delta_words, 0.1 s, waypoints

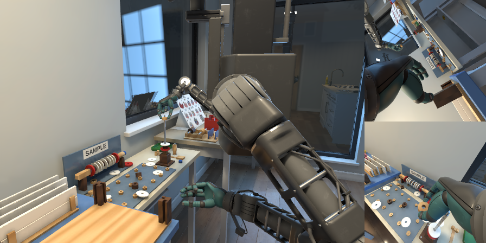R -96 265 1310, -4 91 -41, -100 -1 7, 15, tips 15 25 124, 16 67 125, 7 44 63, -10 42 56. L 11 428 745, -100 2 -8, 8 1 -100, 45, tips 15 -17 124, 24 -77 126, 7 -77 125, -10 -40 66. Base. Camera 557, 0 22 98, 100 0 0

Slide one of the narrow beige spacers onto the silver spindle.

R right 7 up 18 away 49 cw 7 close 14t501515496i502485496m500500500r500500501 L right 0 tipaway 0 open 1t500500500i500500500m500500500r500500500 B500500500
